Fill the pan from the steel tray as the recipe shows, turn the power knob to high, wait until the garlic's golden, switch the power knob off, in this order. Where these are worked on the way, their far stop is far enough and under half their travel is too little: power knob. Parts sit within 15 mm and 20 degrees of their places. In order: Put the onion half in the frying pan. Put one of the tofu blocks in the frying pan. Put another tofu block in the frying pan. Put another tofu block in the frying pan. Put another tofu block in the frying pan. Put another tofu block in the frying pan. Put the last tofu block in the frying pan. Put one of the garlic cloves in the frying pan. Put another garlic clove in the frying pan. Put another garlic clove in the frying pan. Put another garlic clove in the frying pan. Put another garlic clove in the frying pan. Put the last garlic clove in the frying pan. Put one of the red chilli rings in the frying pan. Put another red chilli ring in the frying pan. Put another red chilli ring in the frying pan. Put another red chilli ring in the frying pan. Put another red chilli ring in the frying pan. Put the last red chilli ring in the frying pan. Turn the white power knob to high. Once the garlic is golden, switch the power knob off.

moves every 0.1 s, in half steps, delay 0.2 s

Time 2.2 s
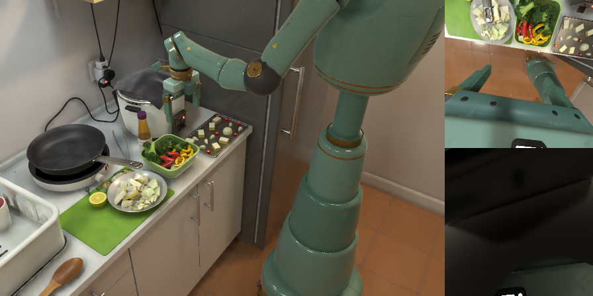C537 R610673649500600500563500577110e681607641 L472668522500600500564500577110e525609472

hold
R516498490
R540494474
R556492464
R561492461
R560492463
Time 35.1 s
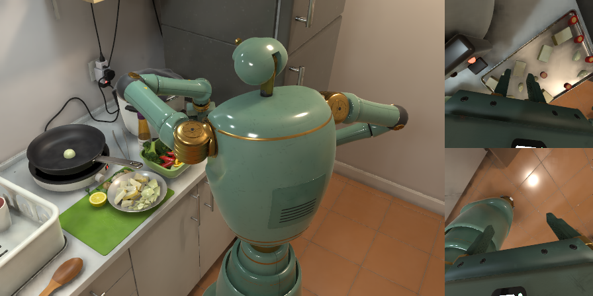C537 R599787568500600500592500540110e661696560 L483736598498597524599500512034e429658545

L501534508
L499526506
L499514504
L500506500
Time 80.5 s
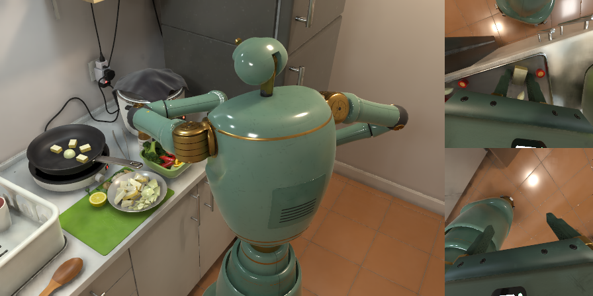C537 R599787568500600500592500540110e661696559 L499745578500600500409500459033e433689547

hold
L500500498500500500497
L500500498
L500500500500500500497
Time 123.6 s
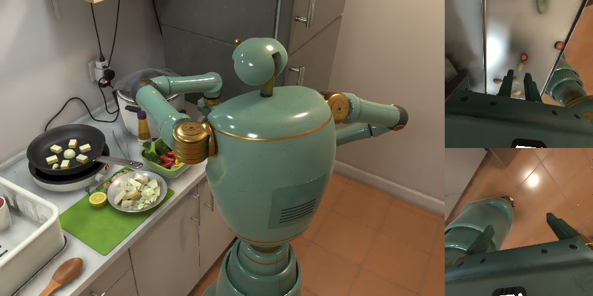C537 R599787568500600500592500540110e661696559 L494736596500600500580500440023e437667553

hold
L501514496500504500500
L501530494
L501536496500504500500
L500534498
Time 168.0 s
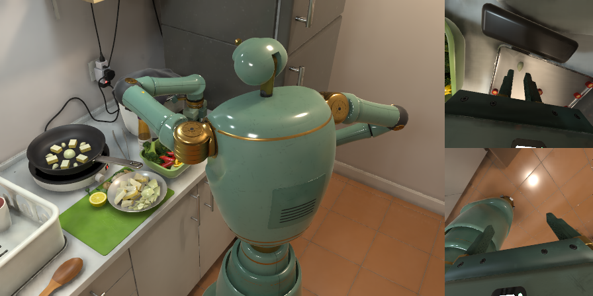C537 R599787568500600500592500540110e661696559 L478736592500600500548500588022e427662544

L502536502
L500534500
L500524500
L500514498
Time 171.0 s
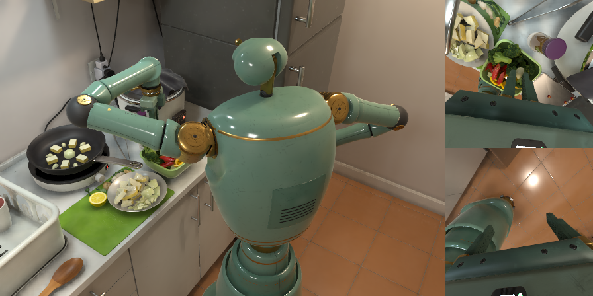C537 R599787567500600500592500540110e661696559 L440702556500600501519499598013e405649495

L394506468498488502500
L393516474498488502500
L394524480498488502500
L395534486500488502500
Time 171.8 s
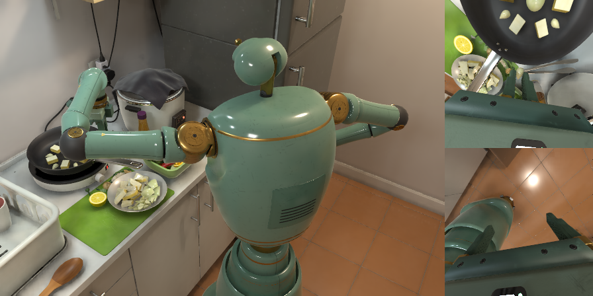C537 R599787567500600500592500540110e661696559 L397709547501600500502500600013e403662475

L446548510499492504500
L465540507501494504500
L479530503502496502500
L492516501
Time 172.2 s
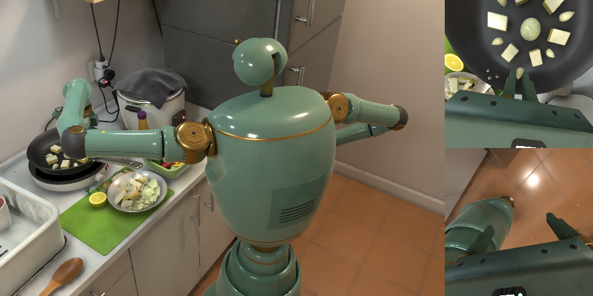C537 R598787567500600500592500540110e661696559 L383720549501600499496501600013e402664478

hold
L500500500
hold
hold
L500512502
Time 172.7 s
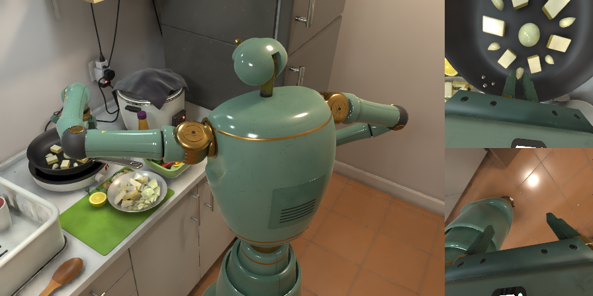C537 R599787567500600500592500540110e661696559 L381723549500600500495500600013e402665479

L500524502
L500530502
L500528500
L500520498
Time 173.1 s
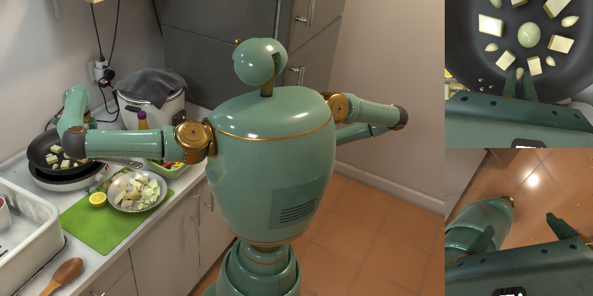C537 R598787567500600500592500540110e661696559 L381726549500600500495500600013e402665480

L500512498
hold
L500500500500500500503
L500500500
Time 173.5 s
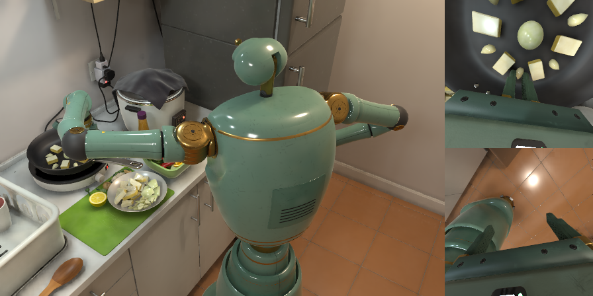C537 R598787567500600500592500540110e661696559 L381730549500600500495500600013e402666480

hold
hold
hold
L500476500
L504450499
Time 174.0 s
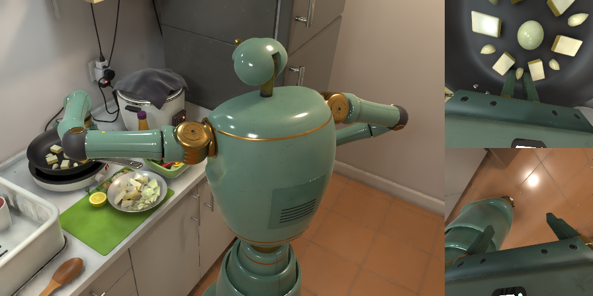C537 R599787567500600500592500540110e661696559 L381730549500600500495500600016e402666480

L521432495500504500500
L542428490500508500504
L566432490500512500500
L586442491498514500505
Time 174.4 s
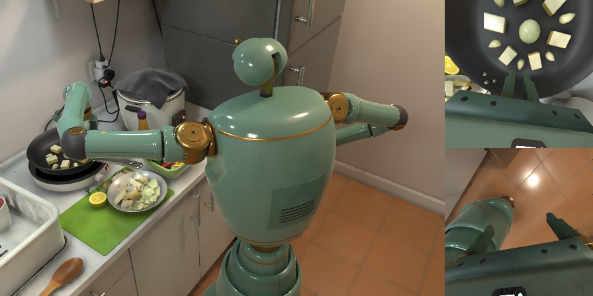C537 R598787567500600500592500540110e661696559 L384720549500600500497500600018e402665479

L600454497498514498500e503484492
L605464504498514498500e504480503
L610474509498516498500e500478514
L611484515498516498500e499476530
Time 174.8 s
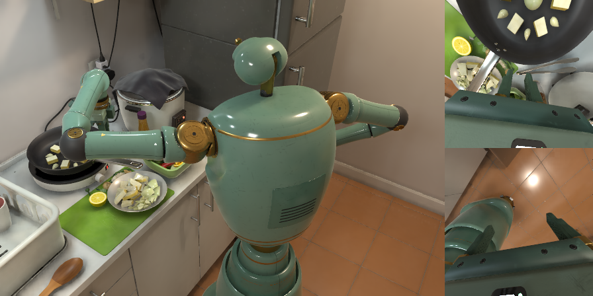C537 R598787568500600501592500540110e661696559 L403708547499600501506499600025e403663475

L610488523500514498500
L611494527500514500500
L610500533498514498500
L608508537498514498500
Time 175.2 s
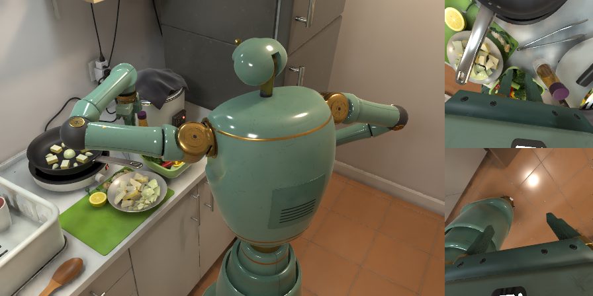C537 R598787568500600500592500540110e661696559 L426705551499600501517500599025e403657480

L605514542500514498500
L602518546500516498500
L600520549500516498500
L597524553502514498500
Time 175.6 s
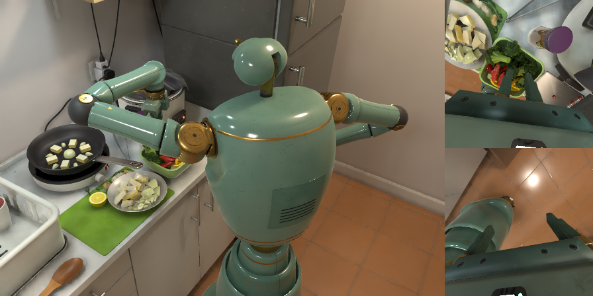C537 R599787567500600500592500540110e661696559 L448707558499600499527501596025e405649498

L595530557502514498500
L592532558500514498500
L590536562500514498500
L585540565503514496500
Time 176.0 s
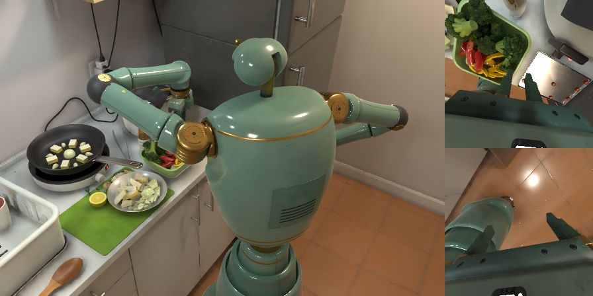C537 R599787567500600500592500540110e661696559 L468712570499600499538501593025e413645520

L581544569503514496500
L574548570502514498500
L568550571502514498500
L560552570502514498500
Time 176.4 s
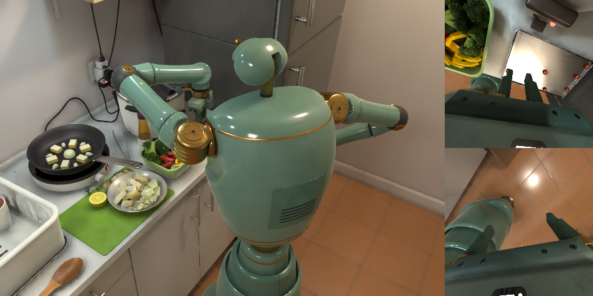C537 R598787567500600500592500540110e661696559 L486721583500600499547501588025e427649541

L548548560502512498500
L537544550502510500500
L523536534502506500500
L513528520502504498500
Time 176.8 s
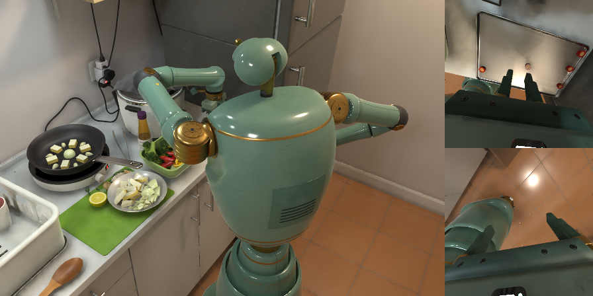C537 R599787568500600500592500540110e661696559 L497731597500600499555501584025e440658554

L507516509
hold
hold
L500500500
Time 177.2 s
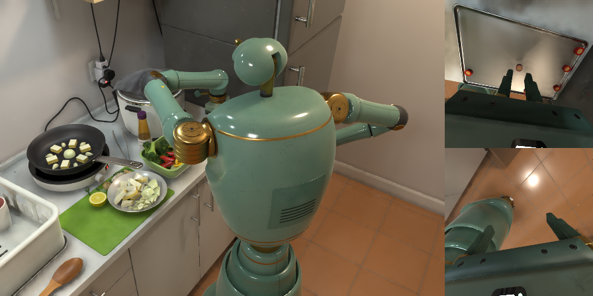C537 R598787568500600500592500540110e661696559 L500736601500600500557500582025e445663557

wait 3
L498514502
L496530501
L498536502e500532502
L500534500
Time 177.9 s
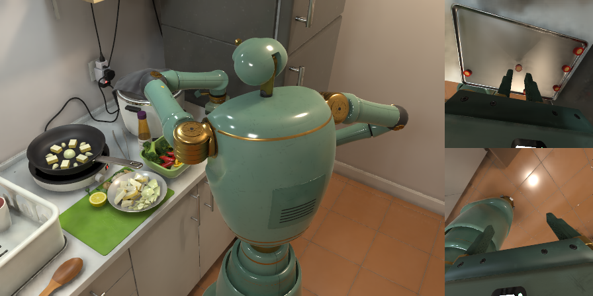C537 R599787567500600500592500540110e661696559 L500737601500600500557500582025e445664558

L500526498
L500516498
hold
hold
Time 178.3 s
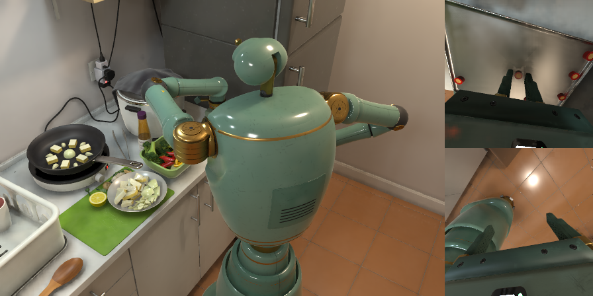C537 R599787567500600500592500540110e661696559 L500744601500600500557500582025e445669558

L498498500500500500487
hold
L500500500
hold
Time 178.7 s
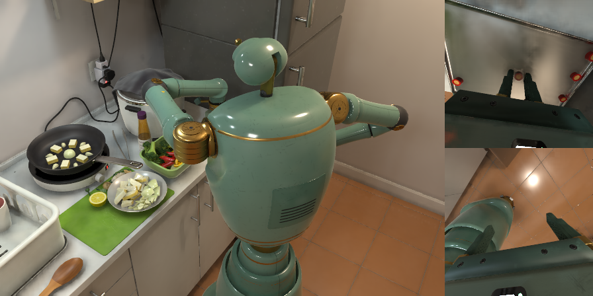C537 R599787568500600500592500540110e661696559 L500745601500600500557500582015e445670558

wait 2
L500480498
L498458498
L491440491
L481432477
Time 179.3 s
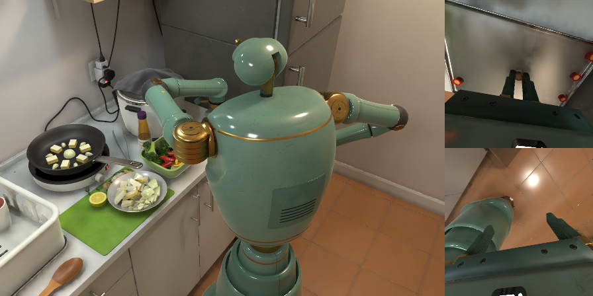C537 R598787568500600500592500540110e661696559 L500744601500600500557500582015e445669558

L463430462
L449434448
L438440440
L433446437
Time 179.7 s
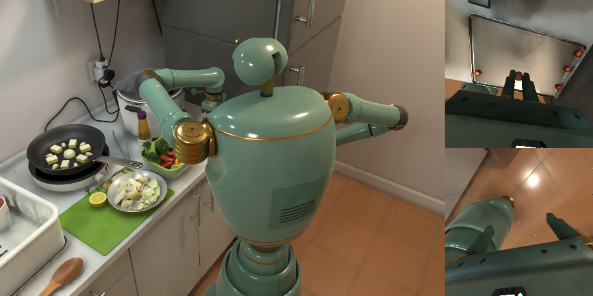C537 R599787568500600500592500540110e661696559 L495730597500600501557499582015e439659554

L429452437
L425458436
L421464435
L418470437
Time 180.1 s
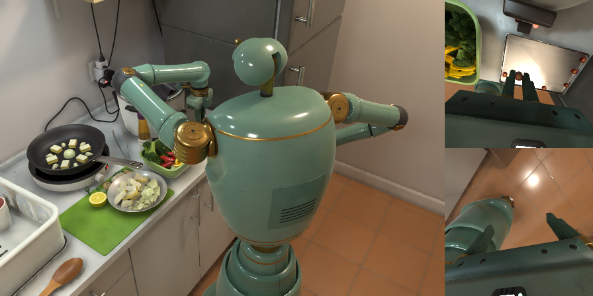C537 R599787568500600500592500540110e661696559 L481718585501600501557499582015e425651540

L416474439e449504409
L414478440
L412482442
L410486442
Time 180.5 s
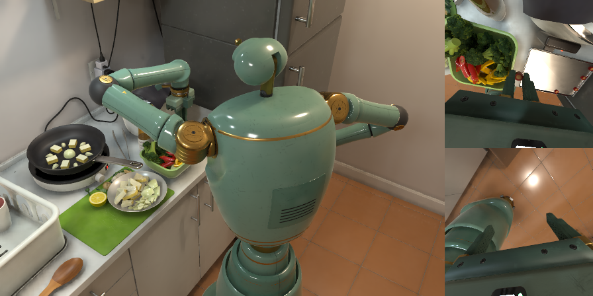C537 R599787567500600500592500540110e661696559 L464712572501600501557499582015e412649521

L407490446
L407494447
L404496451
L404500453
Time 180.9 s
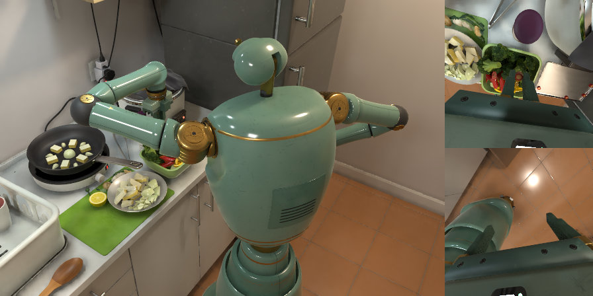C537 R599787567500600500592500540110e661696559 L445708560501600501557499582015e404653499

L402504455
L401506459
L398508462
L398510466
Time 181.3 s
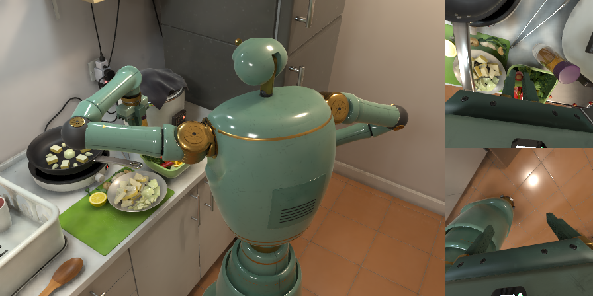C537 R599787567500600500592500540110e661696559 L424708551501600500557499582015e403660481

L398514468
L397518472
L400520479
L405522486
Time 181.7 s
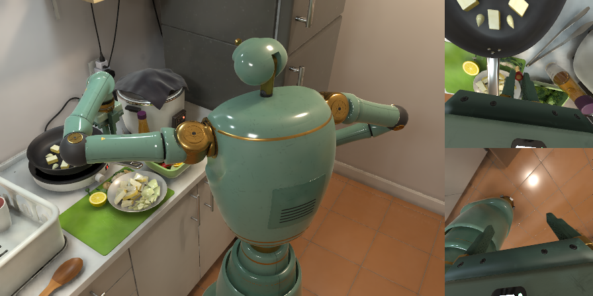C537 R599787567500600500592500540110e661696559 L403710544501600500557499582015e403665472

L418522492
L436522496
L458522500
L474520500
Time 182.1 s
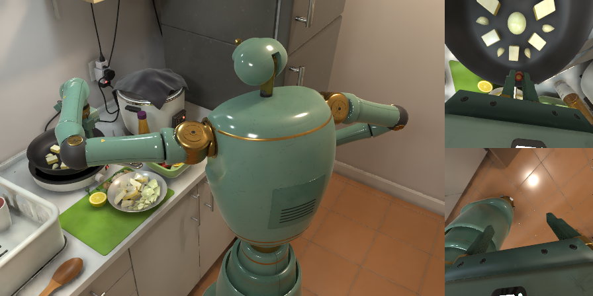C537 R598787567500600500592500540110e661696559 L383715541501600500557499582015e403667472

L488512500
L496504499
hold
hold
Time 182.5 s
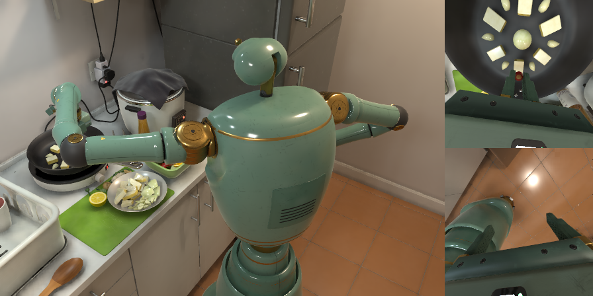C537 R598787567500600500592500540110e661696559 L377718541500600500557500582015e403667473

hold
L502512498
L505524497
L505530497
L502528498
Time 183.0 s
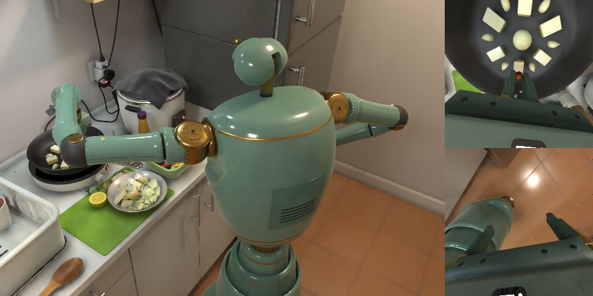C537 R599787567500600500592500540110e661696559 L377719541500600500557500582015e403667473

L500522500
L500512500
L502504498
L500500498500502500510
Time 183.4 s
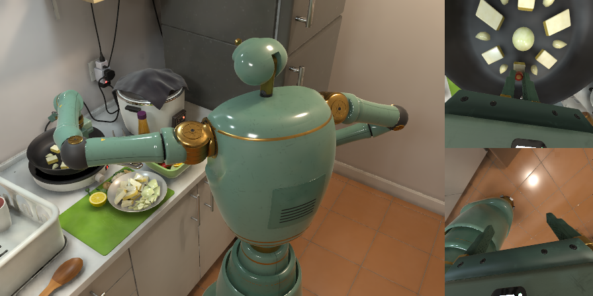C537 R598787567500600500592500540110e661696559 L377726541500600500557500582015e403668473

L500500500500502500506
L500500500500500500500
hold
hold
